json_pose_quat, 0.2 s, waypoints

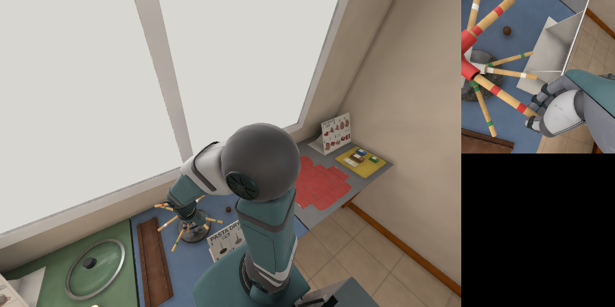R 323 162 316, 9 54 -84, -27 -80 -54, 7, tips 16 36 124, 24 58 125, 6 58 125. Base. Camera 13 133 966, 65 -35 -67, -48 -88 0
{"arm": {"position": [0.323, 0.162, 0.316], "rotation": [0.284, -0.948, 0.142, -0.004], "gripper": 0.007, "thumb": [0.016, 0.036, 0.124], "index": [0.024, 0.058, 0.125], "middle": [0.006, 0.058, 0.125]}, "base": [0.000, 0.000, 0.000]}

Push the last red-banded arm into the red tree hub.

{"arm": {"position": [0.328, 0.162, 0.316], "rotation": [0.284, -0.948, 0.146, -0.005], "gripper": 0.000, "thumb": [0.018, 0.046, 0.121], "index": [0.023, 0.052, 0.123], "middle": [0.006, 0.053, 0.122]}}
